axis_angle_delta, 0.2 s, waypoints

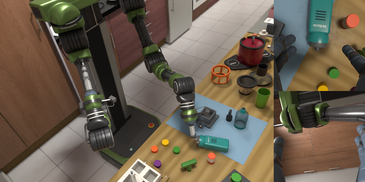R 336 -390 1186, -81 58 -2, -3 -8 -100, 126, tips 0 -75 146, 12 74 147, -12 74 147. L 695 -154 861, 32 12 -94, 34 -94 0, 84, tips 0 51 146, 12 -50 147, -12 -50 147. Base. Camera 976 -772 1745, -53 53 -66, 79 60 -15

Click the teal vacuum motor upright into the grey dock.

right position: 0.0 -0.1 0.0; rotation: -0.80 0.47 -0.37 0.2
left position: 0.4 0.2 -2.8; rotation: 0.39 -0.06 -0.92 0.1; gripper: 7.5; thumb: 0.0 -0.5 0.0; index: 0.0 0.5 0.0; middle: 0.0 0.5 0.0
base: 0.0 0.1 0.0
